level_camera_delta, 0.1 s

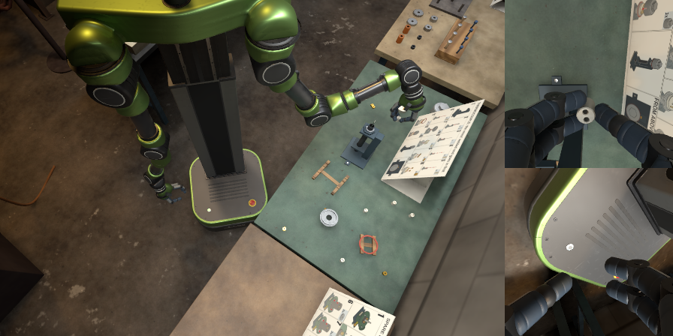R -424 1576 532, 52 84 13, 44 -40 81, 29, tips 0 -24 145, 12 23 147, -12 23 146. L 594 1081 695, 1 100 0, 75 -1 -66, 6, tips 0 12 145, 12 -11 147, -12 -11 146. Base. Camera 2042, -2 92 40, 100 2 0

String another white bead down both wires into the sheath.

R500500500500500500499i500500500m500500500 L448447481500507501494t500496499i500504498m500504498 B500500500
